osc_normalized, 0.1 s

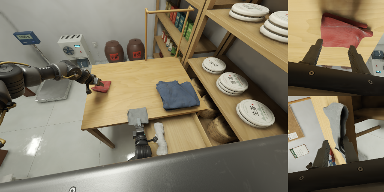R 394 -17 833, 94 0 -34, -34 0 -94, 29. L 717 254 889, 45 -15 -88, 31 95 0, 56. Base. Head -9 54. Camera 122 -11 1503, 58 -9 -81, -15 -99 0

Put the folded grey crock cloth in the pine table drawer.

[0.010, 0.001, -0.003, 0.000, 0.000, 0.000, 0.47, 0.000, 0.000, 0.000, 0.000, 0.000, 0.000, -0.01, 0.000, 0.000, 0.000, 0.000, 0.000]
